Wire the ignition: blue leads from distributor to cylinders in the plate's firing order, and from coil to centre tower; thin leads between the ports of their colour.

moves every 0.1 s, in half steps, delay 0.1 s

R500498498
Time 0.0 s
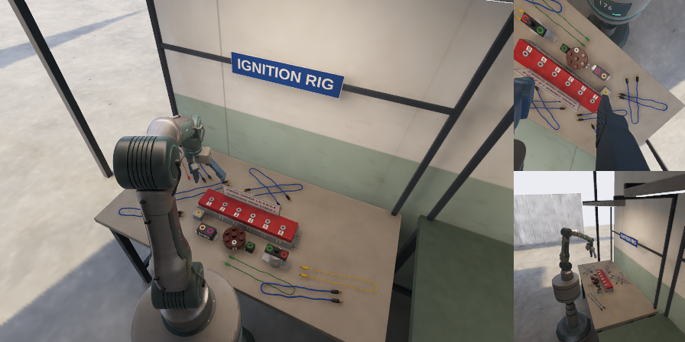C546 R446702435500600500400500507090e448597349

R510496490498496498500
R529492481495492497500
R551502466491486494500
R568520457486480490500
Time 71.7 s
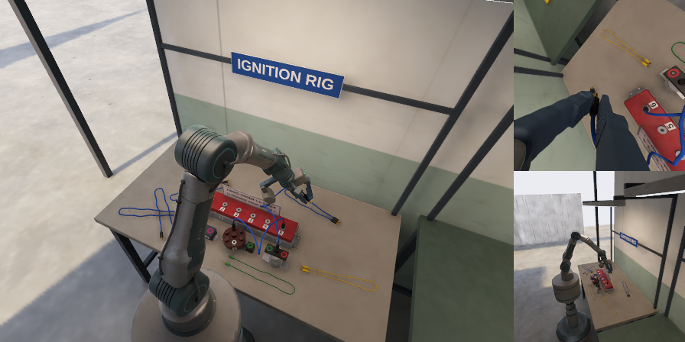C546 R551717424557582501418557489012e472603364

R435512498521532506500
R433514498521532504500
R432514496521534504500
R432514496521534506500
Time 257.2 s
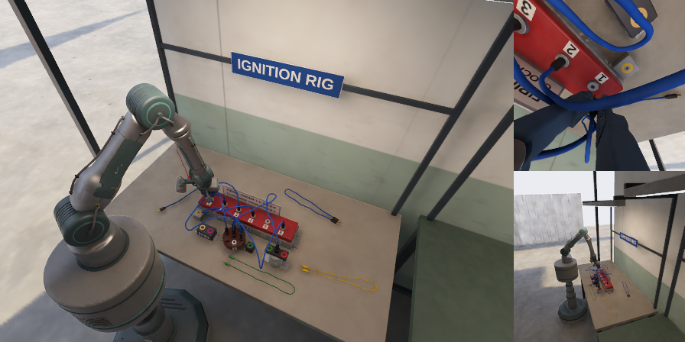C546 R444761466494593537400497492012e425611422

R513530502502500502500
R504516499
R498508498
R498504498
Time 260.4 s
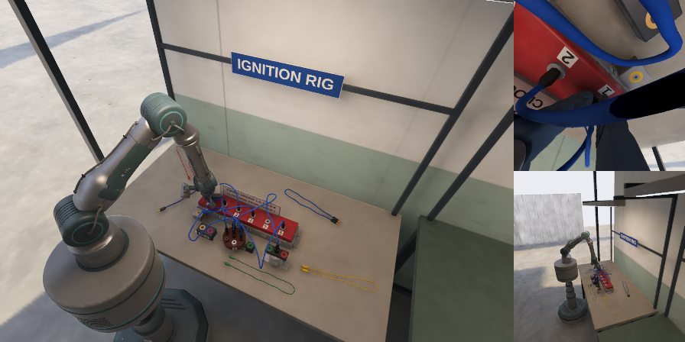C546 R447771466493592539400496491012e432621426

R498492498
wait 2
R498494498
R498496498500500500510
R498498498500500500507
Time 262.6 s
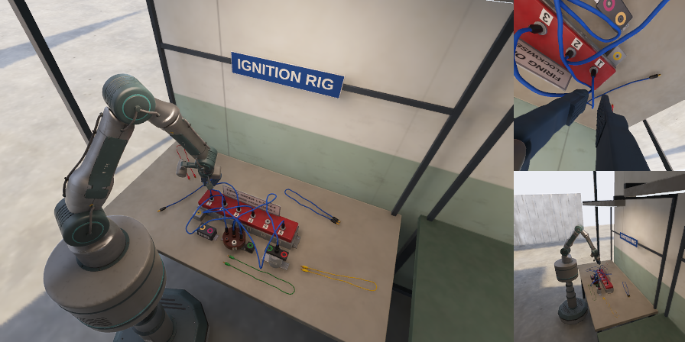C546 R446738465485593534401484499019e416600412

R471420495481514530500
R451452501477514531500
R438480503475512531503
R429496503475512531500
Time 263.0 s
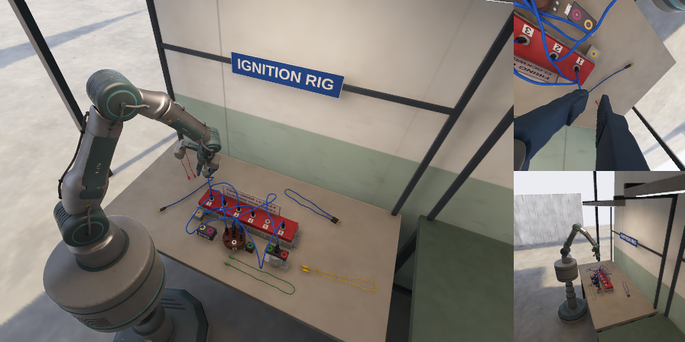C546 R439724465469592523407466513019e410594408

R429498503475512529500
R429498501472510527500
R429496501472510525500
R429496501470508526500
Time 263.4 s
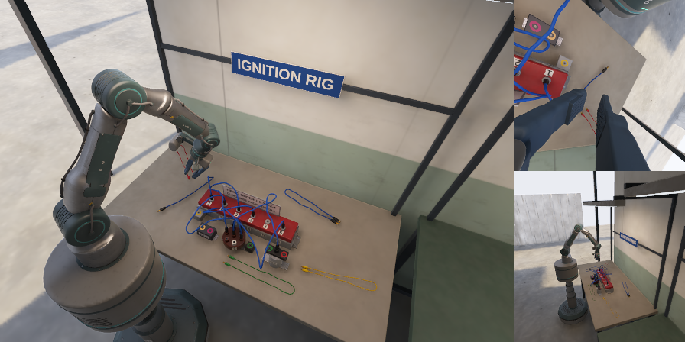C546 R425724466452587508417452528022e410597414

R431496500470508524500
R431496500467508522500
R431496500467508520500
R431496500465506519500
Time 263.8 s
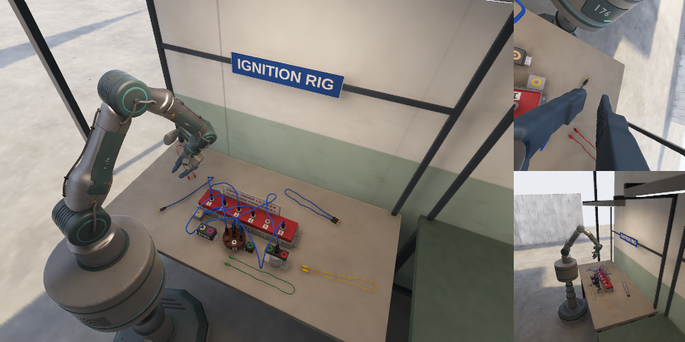C546 R411724466439579492427448545022e410601422

R431496500464506517500
R431496500464506517500
R431494500464506515500
R431496500464506513500
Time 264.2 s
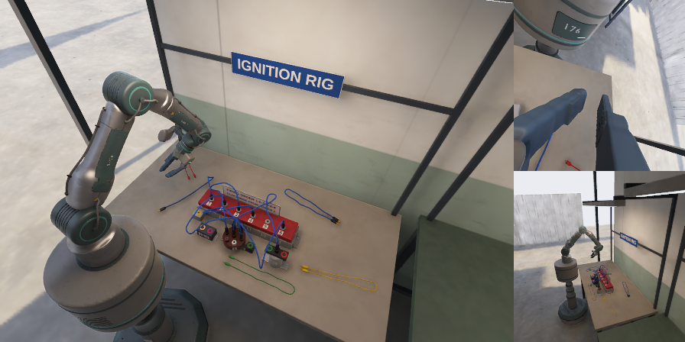C546 R397723467430567476435454561022e408606430

R433500500463504511500
R441516498463504509500
R451540499463502507500
R469572497469502506500
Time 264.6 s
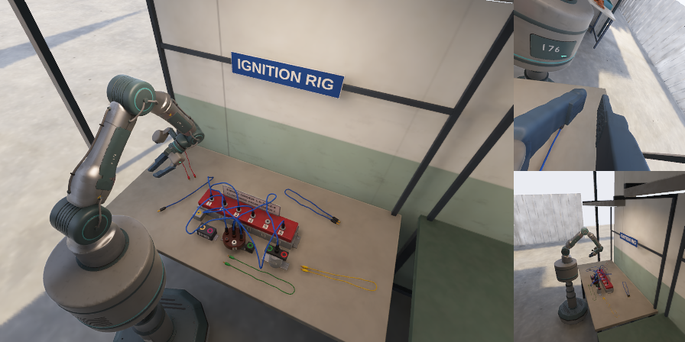C546 R384725467425554462440468573022e406613440

R487598496474502505500
R497610494478502502500
R499612494480502502500
R497612494482502499500
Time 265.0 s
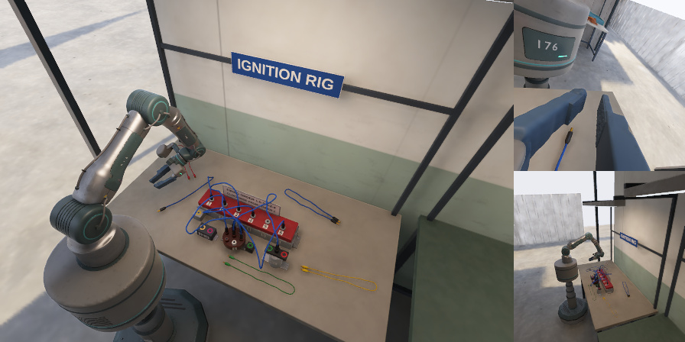C546 R382746467423543453441481579022e409633453

R497610494484500499500
R497606496487500498500
R498600498493500497500
R498584498
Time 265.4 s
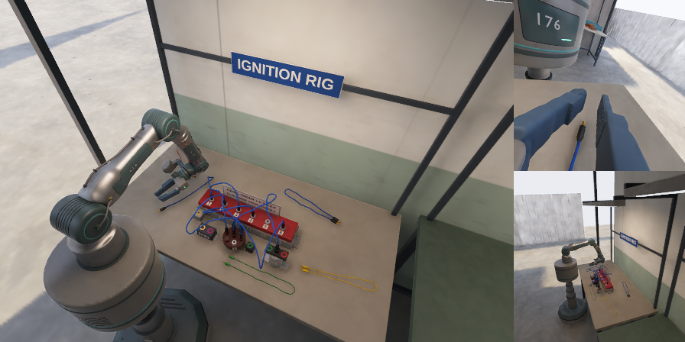C546 R382769467423537448442490581022e413657462

R498564498
R498536498
hold
hold
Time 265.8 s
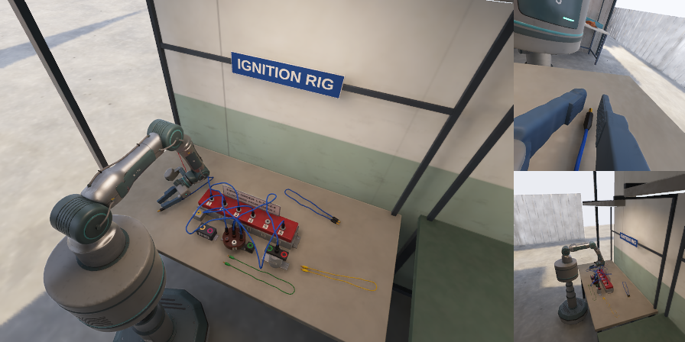C546 R382780467423537448441491581022e413670464

R500496498500500500500
hold
hold
hold
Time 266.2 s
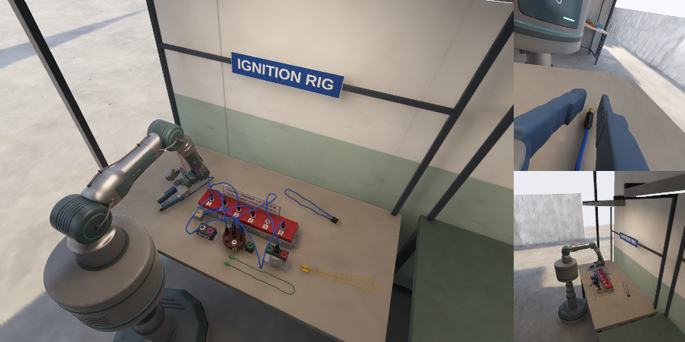C546 R382780467423537448441491581022e414671464

hold
R496496499
hold
R495498497
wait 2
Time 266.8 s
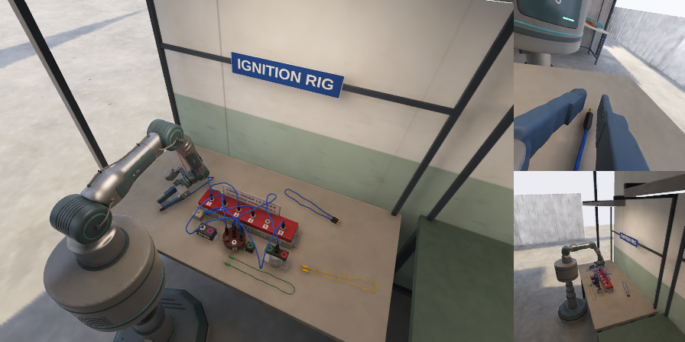C546 R382780466423537448441491581022e413670464

hold
R494520503
R493542507500498500500
R495546507
R496534503
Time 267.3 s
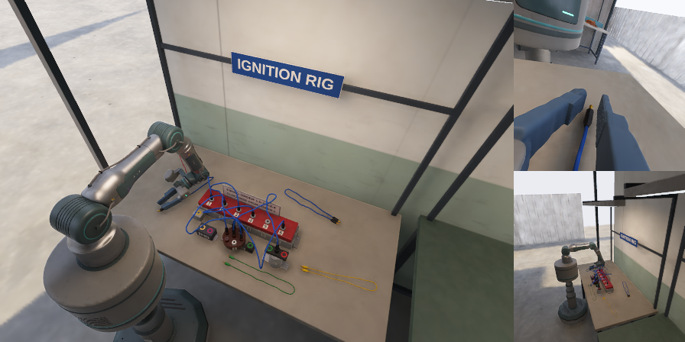C546 R381785467423537448441491580022e413675465

R498522498
R497516496
R500508498
hold
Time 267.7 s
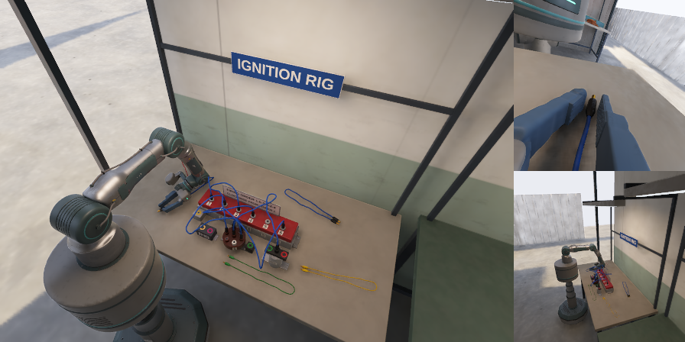C546 R381790468423537447441491580022e412681465

R498502498502500498478
hold
hold
hold
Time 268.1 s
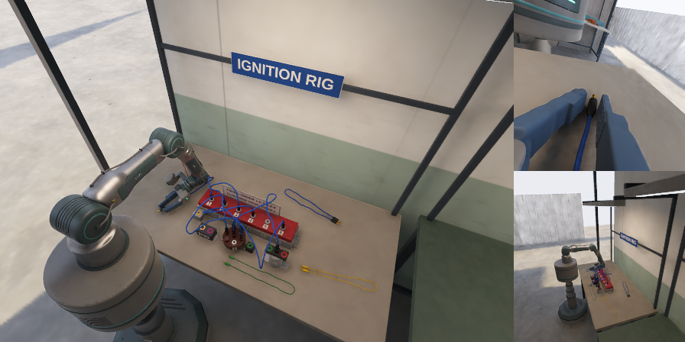C546 R381791467424538447441492580017e412681465

R498500500
hold
hold
hold
R500476498
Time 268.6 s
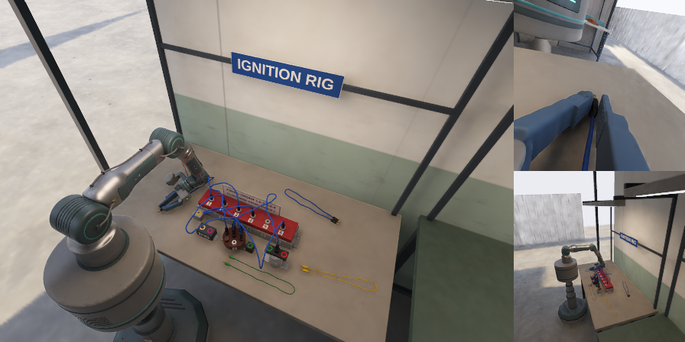C546 R381791468424538447441491580012e412681465

R502448498504500499500
R507420493510500500500
R512406486516502499500
R519398480522502498500
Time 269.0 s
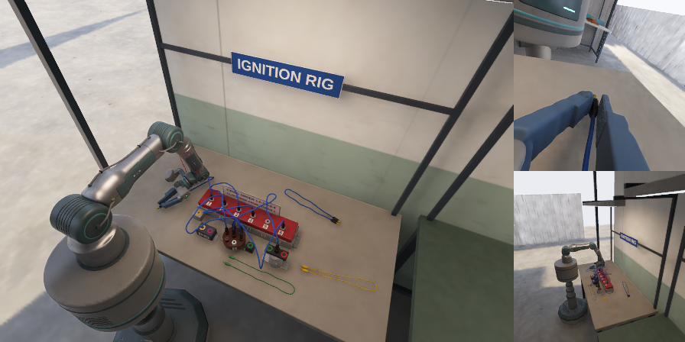C546 R382782467424539449441489580011e413671464

R522396478526502497500
R524398477530502497500
R524398477530502497500
R526396477530500495500
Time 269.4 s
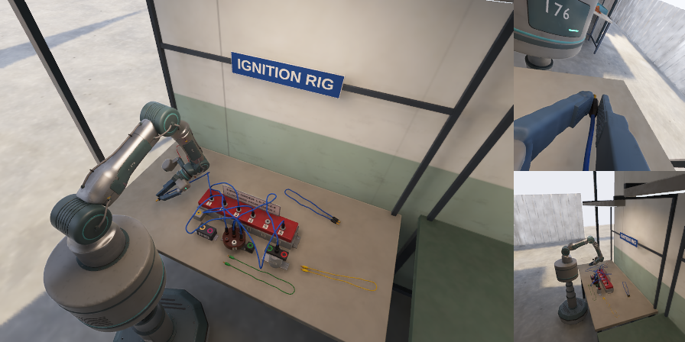C546 R386762463423550459442475578011e416643455

R526396477527500493500
R524396477527500493500
R524398477527500491500
R526398477528500489500
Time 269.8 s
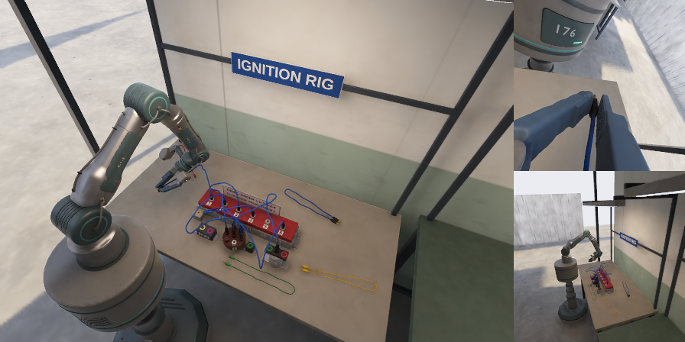C546 R392741459426561472441462572011e414618439

R528400475528500489500
R537408469528498487500
R550424461528498487500
R566452450528498485500
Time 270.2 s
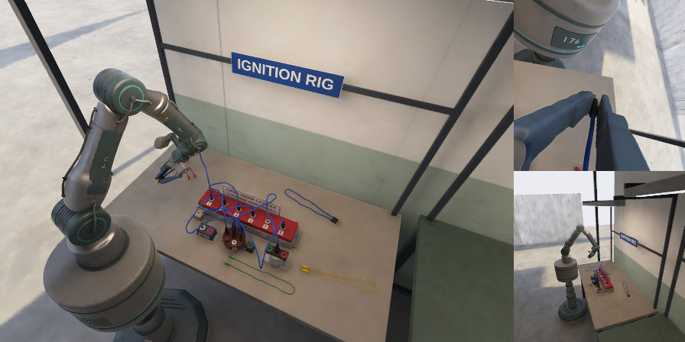C546 R399721453432572486438453563011e407598419

R579480441525498483500
R586494438523498482500
R588498435523498482500
R588498433523496480500
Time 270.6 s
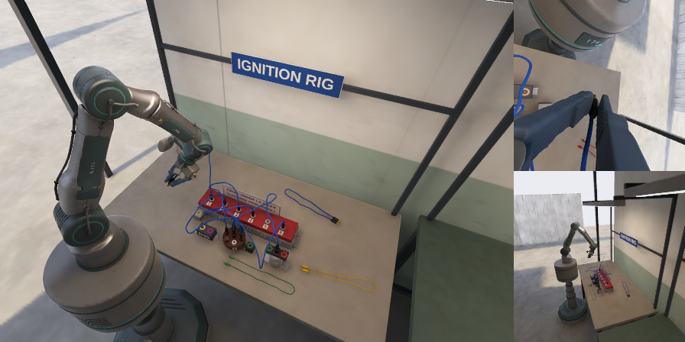C546 R414714442440580500432449552011e405591403

R588498435522496478500
R586498436520496478500
R588500435520496478500
R588506435520496476500
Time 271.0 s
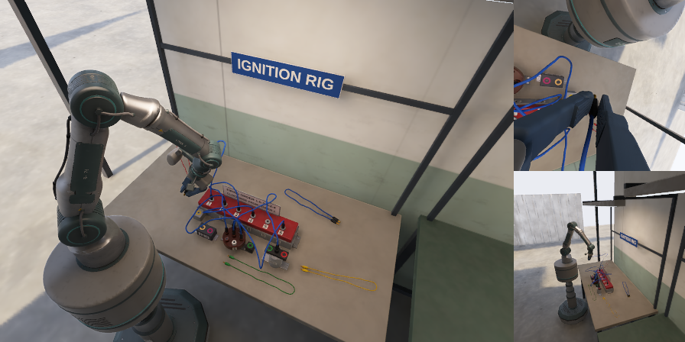C546 R433714429452587513424451542011e407588392

R584516434518496474500
R576534436517494472500
R570552437517494472500
R564564438515494473500
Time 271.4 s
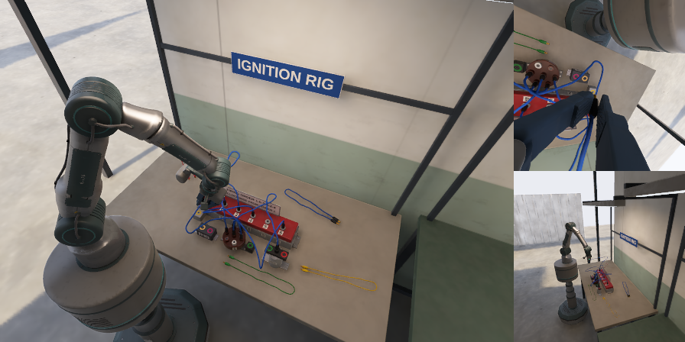C546 R450717416466591525415459533011e411589384

R562566438513494473500
R557562443512494474500
R548552449510496478500
R529532468505498485500
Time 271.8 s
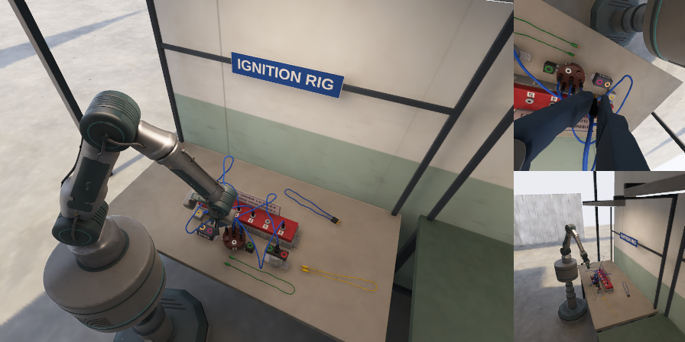C546 R463730404481592534407472525011e421593378

hold
hold
R496498501
hold
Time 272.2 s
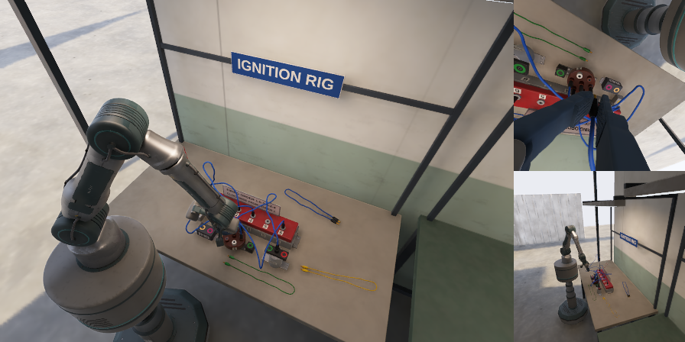C546 R467735400487593535405478523011e424595375

hold
hold
hold
hold
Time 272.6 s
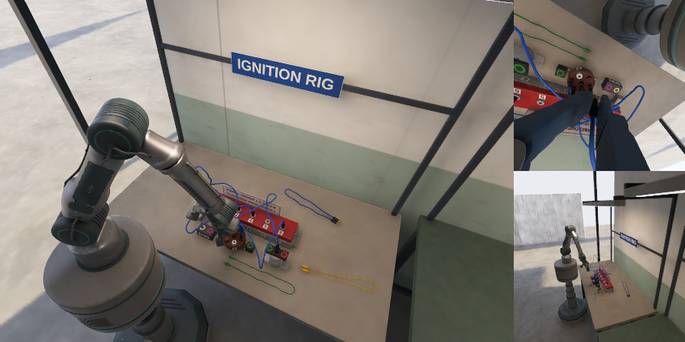C546 R467735400487593535405478523011e424595375

hold
hold
hold
hold
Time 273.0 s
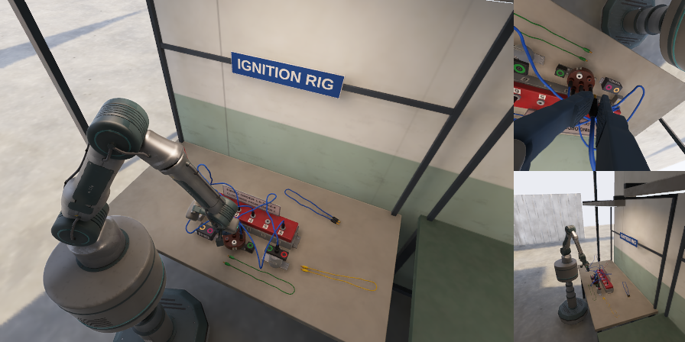C546 R467735400487593535405478523011e424595375

R502522502501502496500
R505550505503504491500
R510572508506506487500
R510580512505508485500
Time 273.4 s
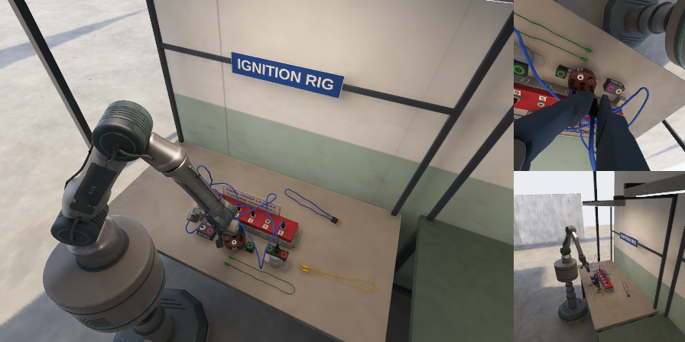C546 R468740401490593536405480524011e428598375

R513582514505510485500
R516576520504508487500
R520560523501504492500
R521544527
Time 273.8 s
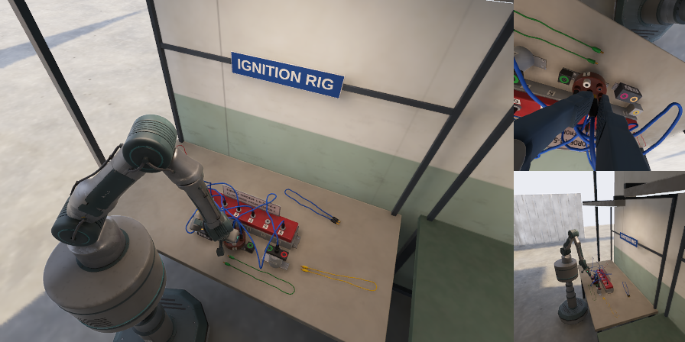C546 R471757404500592540405488529011e440608377

R521530529
R519520525
R513508514
hold
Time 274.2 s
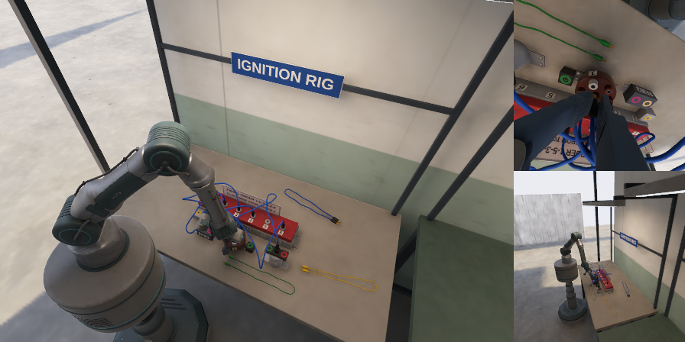C546 R476765410502592539405489529011e446615381

R498496498
hold
hold
hold
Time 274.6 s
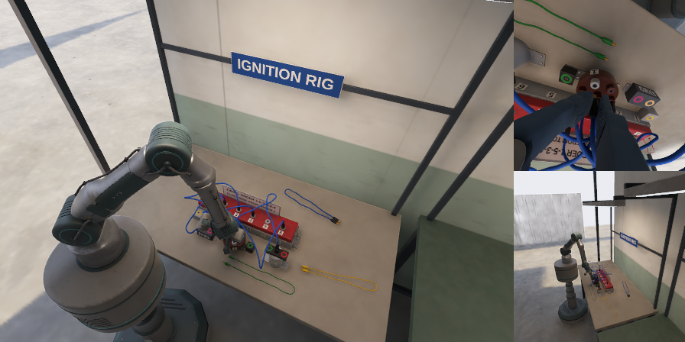C546 R477765410502592540405489530011e446615382

hold
hold
R497516494504500499500
R499530492506500497500
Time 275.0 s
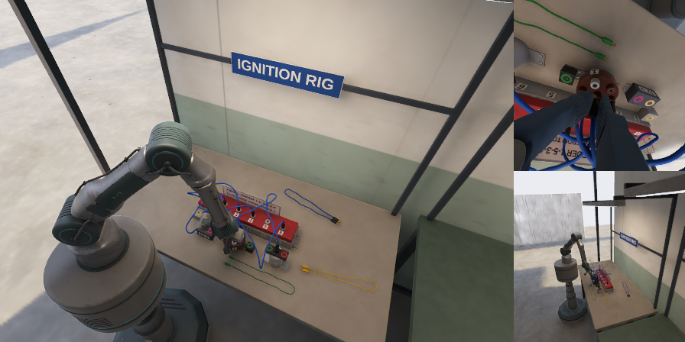C546 R477765410502592540405489530011e446615382

R499530494
R499518496
R496510499
R496506499
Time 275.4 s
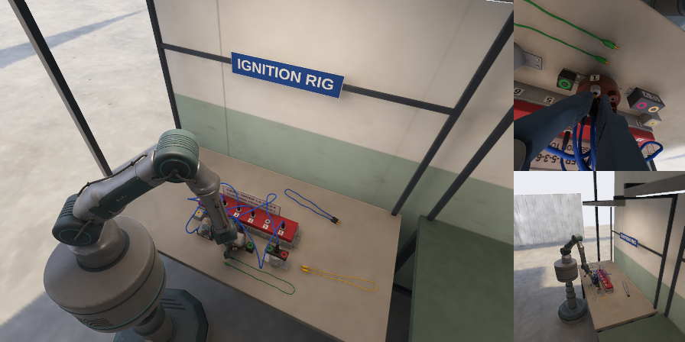C546 R477771410503591542405490529011e450620380

R496502499
R496502499
R498502498
R500502498
